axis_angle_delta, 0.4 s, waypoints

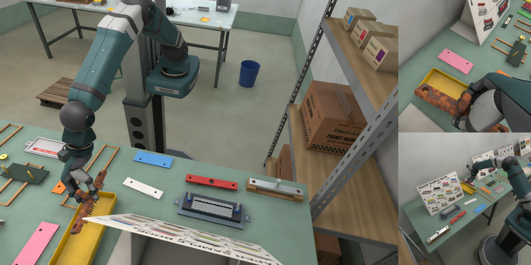R 19 -663 140, 57 -29 -77, -82 -10 -57, 20, tips 15 29 124, 23 64 125, 5 64 125. Base. Camera 354 -946 740, -12 72 -68, 97 22 7

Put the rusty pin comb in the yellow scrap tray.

position: 0.1 -1.3 0.2; rotation: -0.95 0.20 0.26 0.7; gripper: 0.5; thumb: 0.4 2.4 -0.9; index: -0.1 -1.2 -0.4; middle: 0.0 -1.2 -0.5
base: 0.0 0.0 0.0
